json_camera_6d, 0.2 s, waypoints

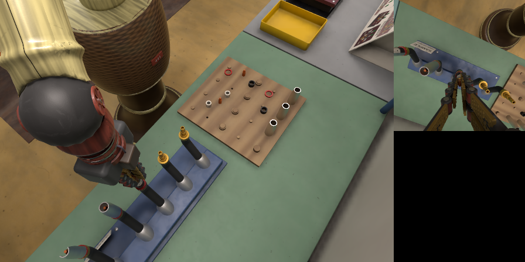R -135 98 528, 5 44 90, 21 -88 42, 7. Camera 711, -5 -44 -90
{"arm": {"position": [-0.135, 0.098, 0.528], "rotation": [-0.978, -0.165, 0.131, 0.205, -0.884, 0.421], "gripper": 0.007}}

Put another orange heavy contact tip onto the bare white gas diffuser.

{"arm": {"position": [-0.135, 0.096, 0.528], "rotation": [-0.773, -0.555, 0.308, 0.633, -0.709, 0.311], "gripper": 0.000}}
